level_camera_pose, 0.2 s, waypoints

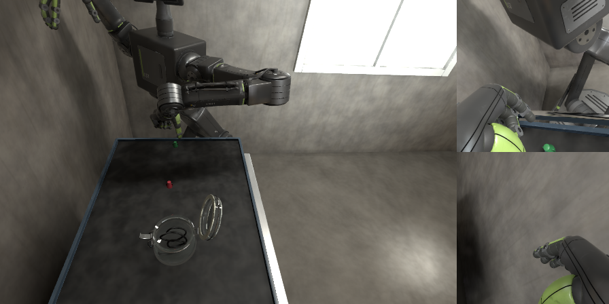R -409 188 767, 0 100 0, -63 0 -78, 96, tips 15 -12 123, 21 106 124, 4 106 125, -13 107 122, -28 104 102. L -154 507 724, 16 98 14, 63 1 -78, 31, tips 15 -15 124, 15 -79 125, 6 -44 75, -10 -40 67, -21 -39 60. Camera 577, 4 63 77, 100 -7 0
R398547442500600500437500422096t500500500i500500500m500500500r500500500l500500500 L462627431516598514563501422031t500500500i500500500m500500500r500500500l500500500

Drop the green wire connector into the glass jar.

L462632430516598514563501422025t500496500i500505500m500500501
